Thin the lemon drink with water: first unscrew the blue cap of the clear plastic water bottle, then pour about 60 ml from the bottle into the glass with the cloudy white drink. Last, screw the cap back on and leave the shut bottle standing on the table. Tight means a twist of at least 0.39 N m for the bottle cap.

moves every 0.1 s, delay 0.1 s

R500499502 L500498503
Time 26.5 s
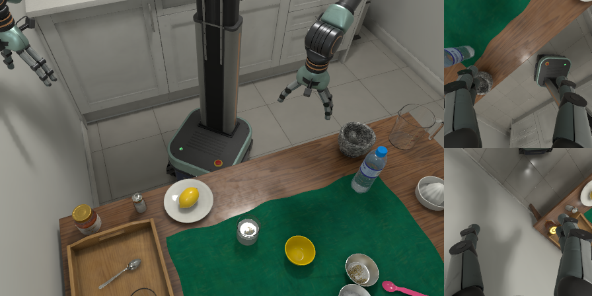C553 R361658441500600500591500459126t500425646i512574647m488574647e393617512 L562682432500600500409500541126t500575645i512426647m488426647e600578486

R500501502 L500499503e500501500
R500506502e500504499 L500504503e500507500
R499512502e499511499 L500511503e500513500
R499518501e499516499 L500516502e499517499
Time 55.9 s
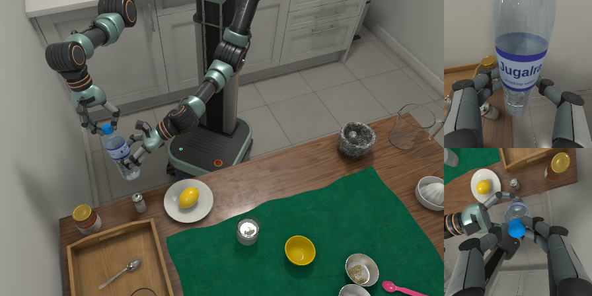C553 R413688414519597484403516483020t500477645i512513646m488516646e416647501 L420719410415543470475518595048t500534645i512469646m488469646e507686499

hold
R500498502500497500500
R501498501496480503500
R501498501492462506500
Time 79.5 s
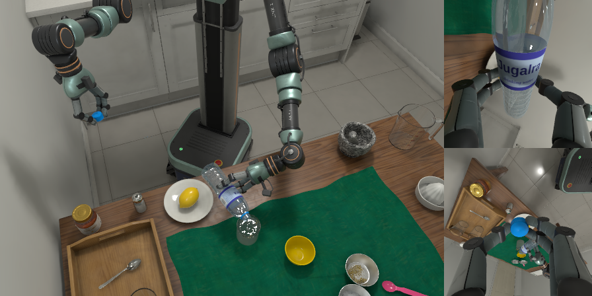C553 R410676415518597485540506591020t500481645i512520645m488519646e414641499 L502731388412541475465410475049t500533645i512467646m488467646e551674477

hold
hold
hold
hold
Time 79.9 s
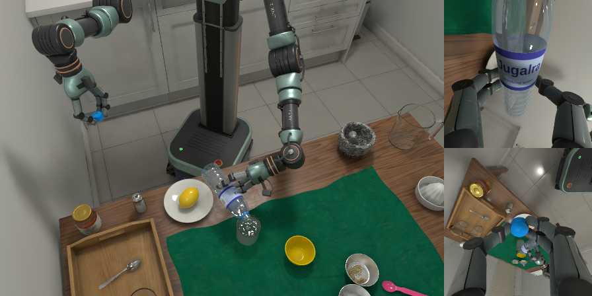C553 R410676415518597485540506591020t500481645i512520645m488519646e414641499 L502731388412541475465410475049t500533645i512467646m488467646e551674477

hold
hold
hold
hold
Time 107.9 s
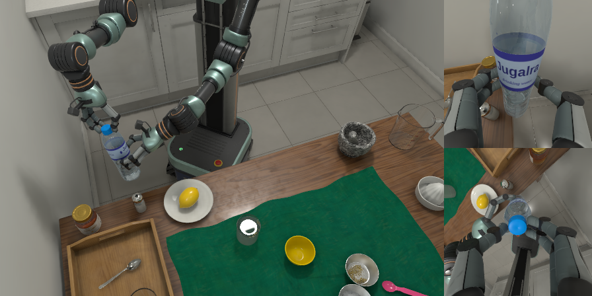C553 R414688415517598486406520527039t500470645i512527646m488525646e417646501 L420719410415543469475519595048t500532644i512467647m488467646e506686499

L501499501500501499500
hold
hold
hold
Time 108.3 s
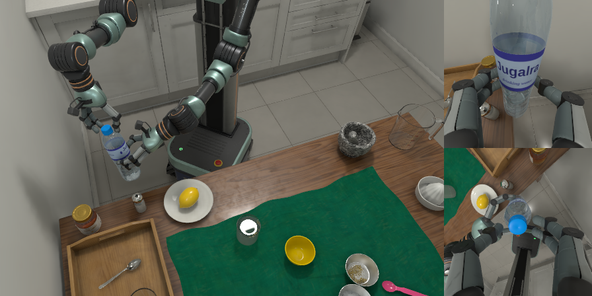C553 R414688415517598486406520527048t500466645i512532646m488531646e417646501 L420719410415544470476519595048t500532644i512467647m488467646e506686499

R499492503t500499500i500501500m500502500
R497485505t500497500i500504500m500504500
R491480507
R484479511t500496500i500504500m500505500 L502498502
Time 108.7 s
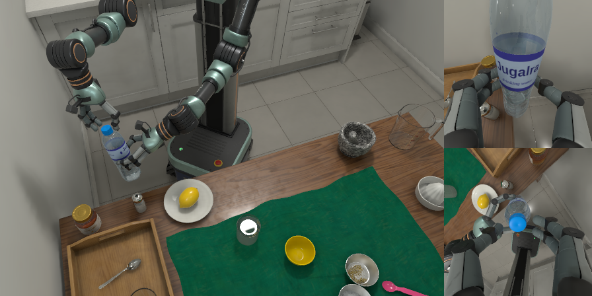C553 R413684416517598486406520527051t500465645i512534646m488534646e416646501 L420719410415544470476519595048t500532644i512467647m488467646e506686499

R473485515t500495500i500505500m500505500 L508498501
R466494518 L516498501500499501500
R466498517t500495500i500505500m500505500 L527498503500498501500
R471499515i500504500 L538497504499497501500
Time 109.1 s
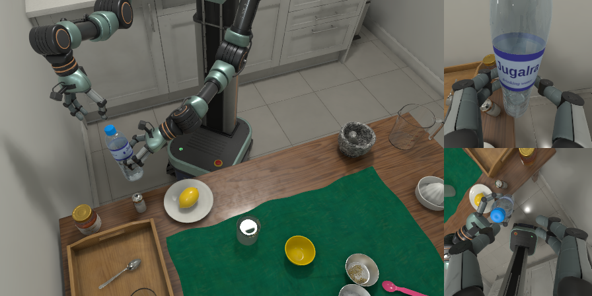C553 R402680421517598486406520528060t500461645i512538646m488538646e411649502 L424719410415543470475518595048t500532644i512467647m488467647e509687499

R480499511t500496500i500504500m500504500 L546494508500497502500
R487498508 L551492512500497503500
R494498505 L552490516501496504500
L550489517501496504500
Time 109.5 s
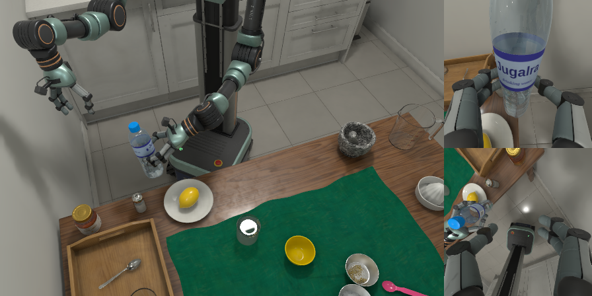C553 R392680426517598486406520527069t500456645i512542646m488542646e406651505 L443717413415541466471518594048t500532644i512467647m488467646e525692506

L550489513500496503500
L551491509500495503500
L552498507501493502500
L552505506502491502500
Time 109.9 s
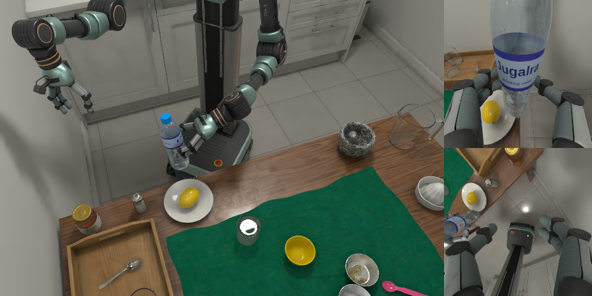C553 R392680426517598486406520527070t500456645i512543646m488543646e405651505 L465713418416537460463515592048t500532644i512467647m488467646e548691513

L551505499502488503500
L550502491501485504500
L550502488500483504500
L547504488500482504500
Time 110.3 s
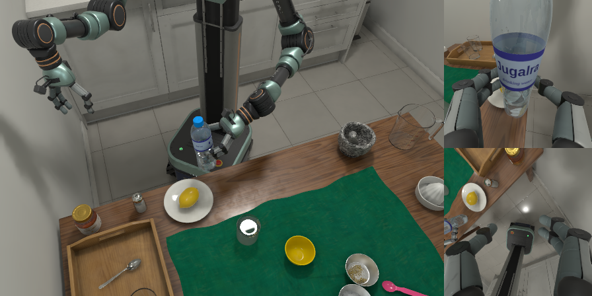C553 R392680426517598486406520527070t500456645i512543646m488543646e405651505 L491715416424534445444510582048t500532644i512467647m488467646e574681518

L546506491500481504500
L544508494500481503500
L542509497500481503500
L539509499500482503500
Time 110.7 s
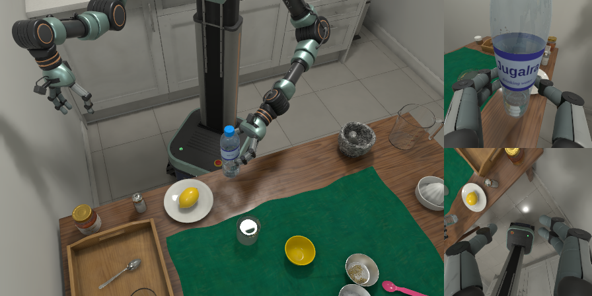C553 R392680426517598486406520527070t500456645i512543646m488543646e405651505 L512718411441531426423506564048t500532644i512467647m488467646e583675522

R499499502 L528506501499487502500
L517504501499491501500
L513503502500493500500
L512503502501494500500
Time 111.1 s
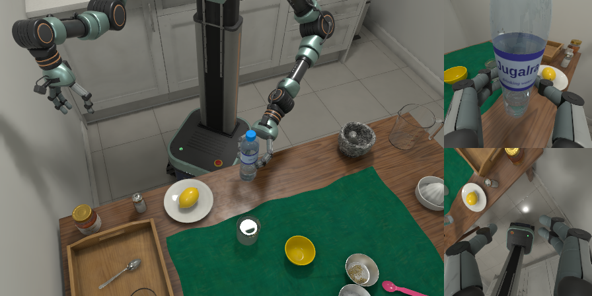C553 R392680426517598486406520527070t500456645i512543646m488543646e405651505 L523721410454529416413503549048t500532644i512467647m488467646e584673525

L511502502501494500500
L512502502500493500500
L519504504500490501500
L529508506500485501500
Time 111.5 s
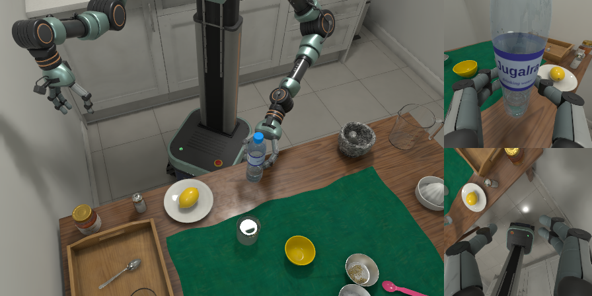C553 R392680426517598486406520527070t500456645i512543646m488543646e405651505 L529723410463529412408502540048t500532644i512467647m488467646e585673527

L533511509500482501500
L534513511501481501500
L530513511501483500500
L525511510501486500500
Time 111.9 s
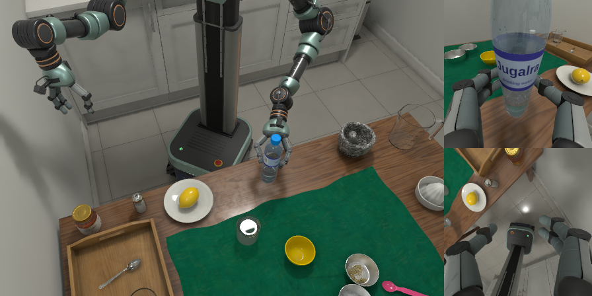C553 R392680426517598486406520527070t500456645i512543646m488543646e405651505 L542727413483530406402501518048t500532644i512467647m488467646e584673531

L517511508501490500500
L509512505500494500500
L504512502
L502510501500499500500
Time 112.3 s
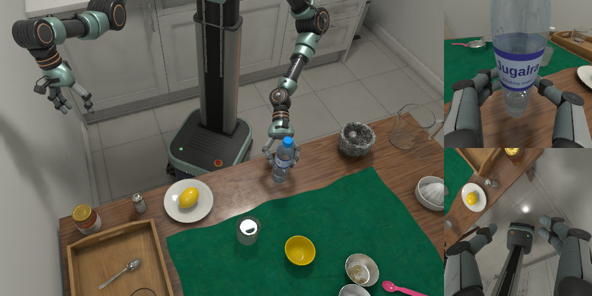C553 R392680426517598486406520527070t500456645i512543646m488543646e405651505 L551733416498531405400501502048t500532644i512467647m488467646e581675534

L500508501
L500506502
L500503502
L500502502
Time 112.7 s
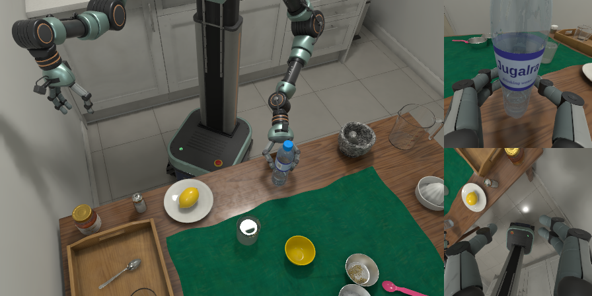C553 R392679426517598486406520527070t500456645i512543646m488543646e405651505 L551737416499531405400501502048t500532644i512467646m488467646e578678534

hold
hold
hold
hold
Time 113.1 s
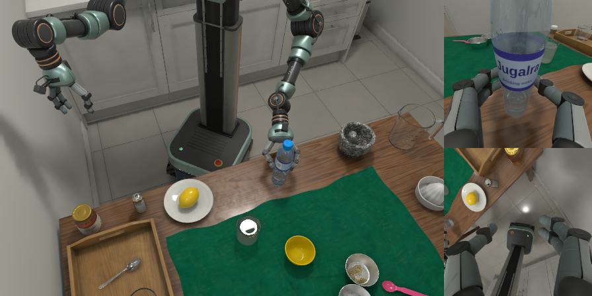C553 R392680426517598486406520527070t500456645i512543646m488543646e405651505 L551737416499531405400501502048t500532644i512467646m488467646e578678534

hold
R499499500
hold
R500500500
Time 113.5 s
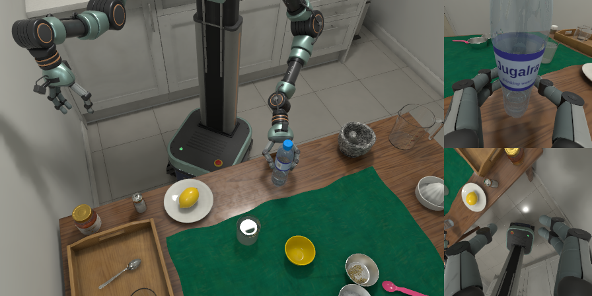C553 R392680426517598486406520527070t500456645i512543646m488543646e405651505 L551737416499531405400501502048t500532644i512467646m488467646e578678534

hold
R500499501
L500499501500500500500
hold
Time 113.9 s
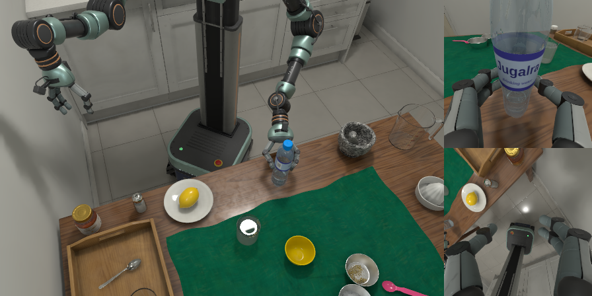C553 R392680426517598486406520527070t500456645i512543646m488543646e405651505 L551737416499531405400501502048t500532644i512467646m488467646e578678534

hold
hold
hold
L500498501
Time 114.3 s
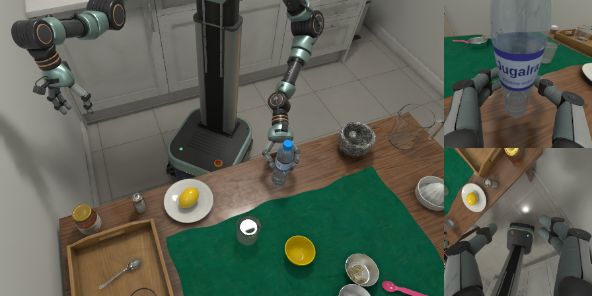C553 R392680426517598486406520527070t500456645i512543646m488543646e405651505 L551737416499531405400501501048t500532644i512467646m488467646e578678534

hold
hold
hold
L499499501i500527492m500527492
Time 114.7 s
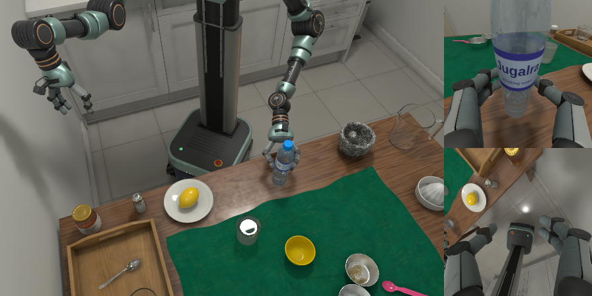C553 R392680425517598486406520527070t500456645i512543646m488543646e405651505 L551737416499531405400501502048t500532644i512467647m488467646e578678534

Lt500477494i500519496m500519496
Lt500499501i500500499m500501500
Lt500516501i500485500m500486500
L500499501t500519501i500482500m500483500
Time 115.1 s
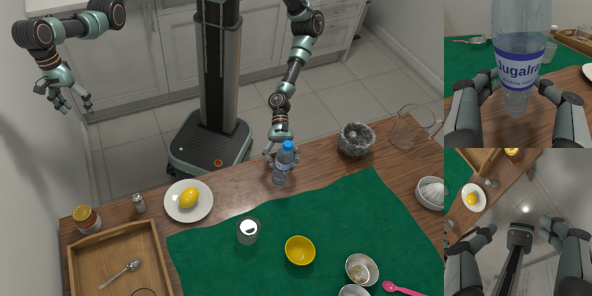C553 R392680426517598486406520527070t500456645i512543646m488543646e405651505 L551737416499531405400501502050t500533645i512467647m488466647e578678534

Lt500519500i500483500m500483500
Lt500508500i500492500m500492500
Lt500501500i500498500m500498500
L500499502t500499500
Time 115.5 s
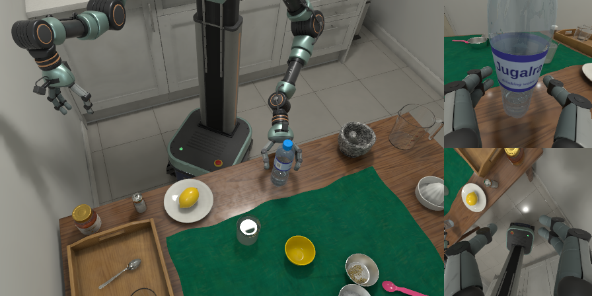C553 R392680425517598486406520527070t500456645i512543646m488543646e405651505 L551737415499531405400501502087t500553646i512449647m488449647e578678534

L500500507
L500501514t500502500i500498500m500498500
L500500522
L500496528t500504500i500497500m500496500
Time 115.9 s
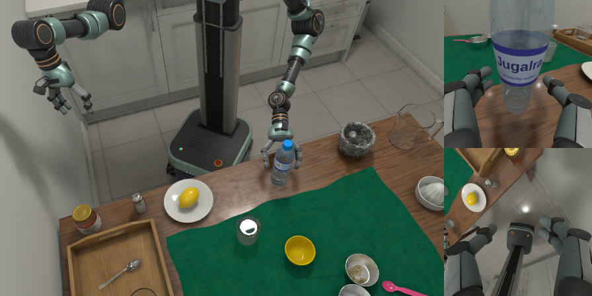C553 R392680425517598486406520527070t500456645i512543646m488543646e405651505 L551738419499531405400501502087t500552646i512448647m488449647e579676538

L500491531i500497500
L499486532500500500500t500503500i500497500m500497500
L499483531t500503500i500497500m500497500
L500482527i500497500
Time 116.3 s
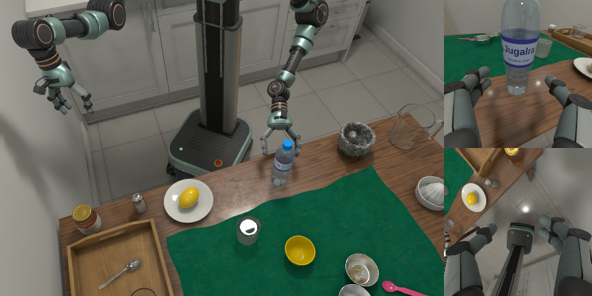C553 R392680426517598486406520527070t500456645i512543646m488543646e405651505 L551735431499531405400501501093t500556646i512445647m488445647e583671544

L500484521t500503500i500497500m500497500
L500488514
L499493508
hold
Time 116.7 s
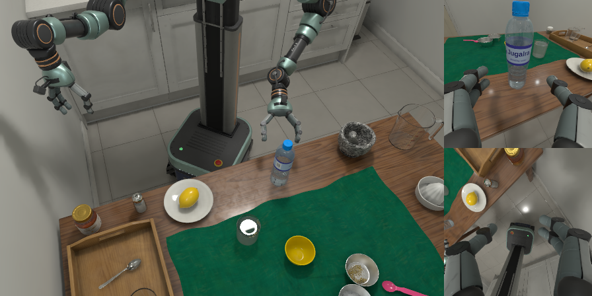C553 R392680426517598486406520527070t500456645i512543646m488543646e405651505 L552729440499531405400501501099t500559646i512442647m488442647e589664549

hold
hold
L500499501
hold
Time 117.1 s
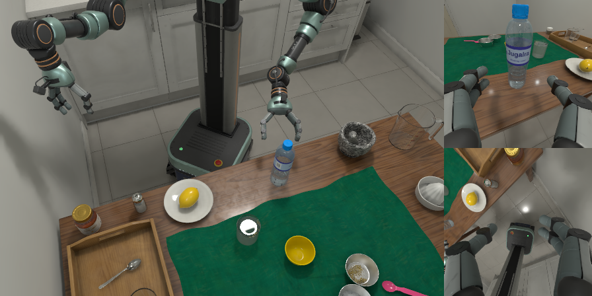C553 R392680426517598486406520527070t500456645i512543646m488543646e405651505 L551728441499531405400501501100t500559646i512442647m488442647e589663550

hold
hold
hold
hold
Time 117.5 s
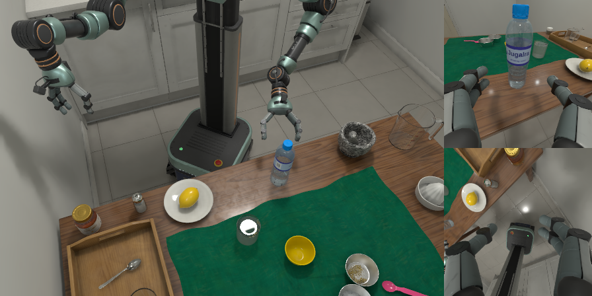C553 R392680426517598486406520527070t500456645i512543646m488543646e405651505 L552728441499531405400501501100t500559646i512442647m488442647e589663549

hold
hold
hold
hold
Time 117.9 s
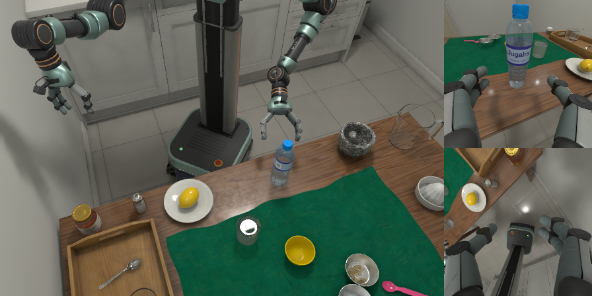C553 R392680426517598486406520527070t500456645i512543646m488543646e405651505 L552728441499531405400501501100t500559646i512442647m488442647e589663549

hold
hold
hold
hold
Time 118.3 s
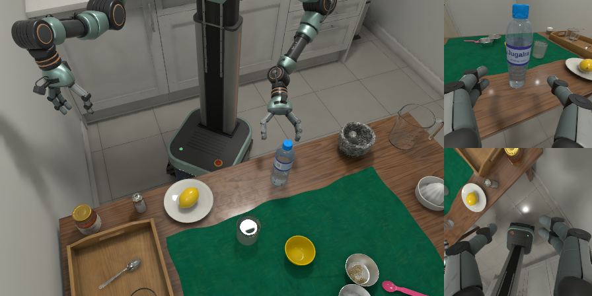C553 R392680426517598486406520527070t500456645i512543646m488543646e405651505 L552728441499531405400501501100t500559646i512442647m488442647e589663549

hold
hold
hold
hold
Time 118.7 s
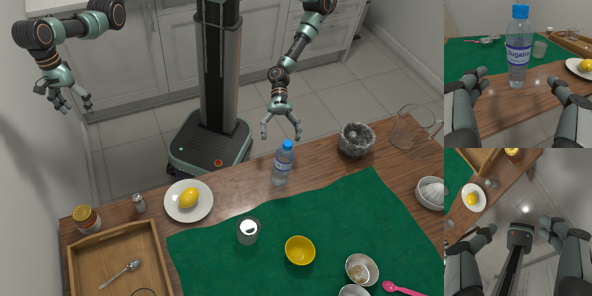C553 R392680426517598486406520527070t500456645i512543646m488543646e405651505 L552728441499531405400501501100t500559646i512442647m488442647e589663549

hold
hold
hold
hold
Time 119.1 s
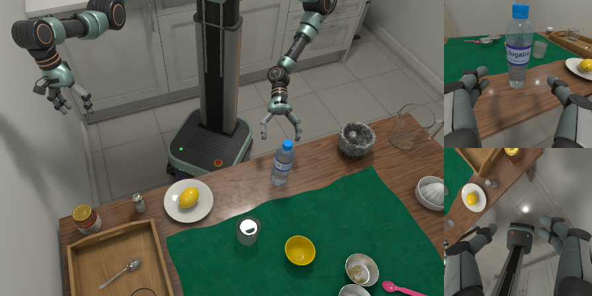C553 R392680426517598486406520527070t500456645i512543646m488543646e405651505 L552728441499531405400501501100t500559646i512442647m488442647e589663549

hold
hold
hold
hold
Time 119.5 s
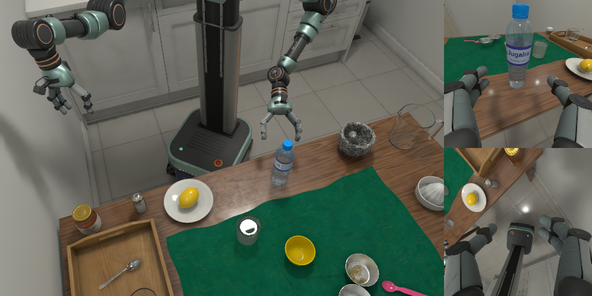C553 R392680426517598486406520527070t500456645i512543646m488543646e405651505 L552728441499531405400501501100t500559646i512442647m488442647e589663549

done
